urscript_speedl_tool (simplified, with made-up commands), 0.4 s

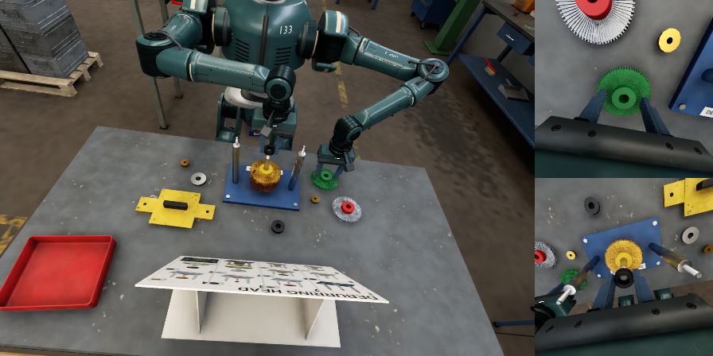R 67 523 526, 0 100 1, -100 0 7, 31. L 293 677 580, 0 100 0, -100 0 7, 59. Base. Camera 713, 9 78 62, 99 -12 0

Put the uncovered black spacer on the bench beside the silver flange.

right: speedl(in_tool([-0.092, 0.092, -0.021, 0.00, 0.00, 0.00]), a=5)
right: rq_move(210)
left: speedl(in_tool([-0.029, 0.106, -0.108, 0.00, 0.00, 0.00]), a=5)
left: rq_move(109)
set_base([0.000, 0.000, 0.000])
